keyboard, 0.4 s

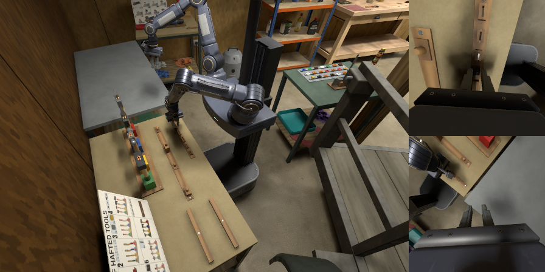R -327 659 1208, -5 99 -16, -95 0 32, 21. L -206 991 992, 0 100 0, 89 0 45, 20. Base. Camera 1746, 0 74 67, 100 1 0

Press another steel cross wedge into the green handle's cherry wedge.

L> x20
